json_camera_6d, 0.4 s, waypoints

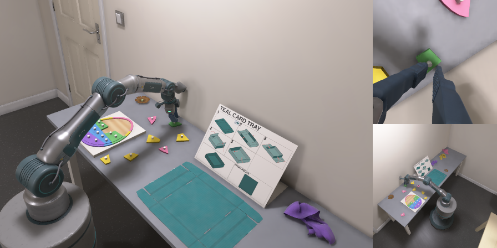R -63 -41 1739, 17 59 79, 10 -81 58, 17. Base. Camera 1768, 5 -82 -57
{"arm": {"position": [-0.063, -0.041, 1.739], "rotation": [-0.980, 0.022, 0.198, 0.100, -0.806, 0.584], "gripper": 0.017}, "base": [0.000, 0.000, 0.000]}

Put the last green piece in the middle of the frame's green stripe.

{"arm": {"position": [-0.059, -0.038, 1.741], "rotation": [-0.981, 0.021, 0.195, 0.101, -0.799, 0.593], "gripper": 0.017}, "base": [0.000, 0.000, 0.000]}
